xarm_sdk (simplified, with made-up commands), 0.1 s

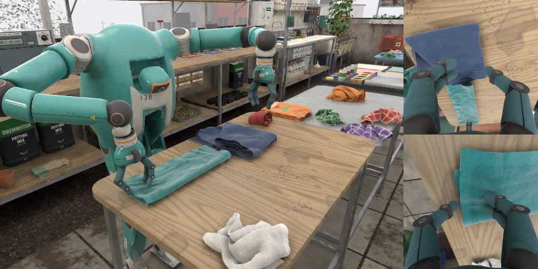R 394 -269 839, 0 13 -99, 0 99 13, 47, tips 0 -32 145, 12 32 146, -12 31 147. L 456 280 982, 0 0 -100, 99 -15 0, 50, tips 0 34 146, 12 -33 147, -12 -33 147. Base. Camera 1052 -655 1317, -65 65 -39, 71 70 -1
right.set_servo_cartesian([394.1, -268.9, 839.2, 172.7, 0.2, 179.8])
right.set_gripper_position(314)
right.move_thumb(0.0, -32.1, 145.5)
right.move_index(11.5, 31.7, 146.3)
right.move_middle(-11.5, 31.4, 146.9)
left.set_servo_cartesian([456.0, 280.2, 982.2, 179.9, -0.2, 81.3])
left.set_gripper_position(337)
left.move_thumb(0.0, 34.2, 145.7)
left.move_index(11.5, -33.0, 147.0)
left.move_middle(-11.5, -33.0, 146.8)
base.move(0.0, 0.0, 0.0)

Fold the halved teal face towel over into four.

right.set_servo_cartesian([394.2, -268.2, 825.7, 172.4, 0.2, 179.8])
right.set_gripper_position(310)
right.move_thumb(0.0, -31.9, 145.4)
right.move_index(11.5, 32.2, 146.3)
right.move_middle(-11.5, 31.9, 147.1)
left.set_gripper_position(341)
left.move_thumb(0.0, 34.5, 145.7)
left.move_index(11.5, -33.3, 147.0)
left.move_middle(-11.5, -33.3, 146.9)
